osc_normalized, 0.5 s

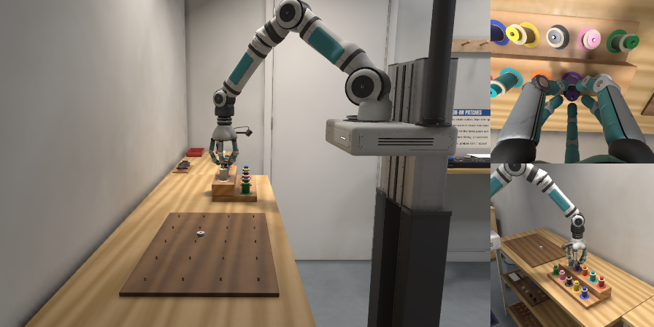R 524 -309 132, 0 0 -100, 78 63 0, 33, tips 0 -24 146, 23 -7 146, 14 20 147, -15 20 147, -23 -7 147. Base. Camera 455 1190 396, -1 -98 -18, -100 1 1

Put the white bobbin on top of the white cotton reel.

[0.029, 0.316, 0.231, 0.000, 0.000, 0.000, 0.58, 0.000, 0.000, 0.000, 0.000, 0.000, 0.000, 0.000, 0.000, 0.000, 0.000, 0.000, 0.000, 0.000, 0.000, 0.000, 0.000, 0.000, 0.000]
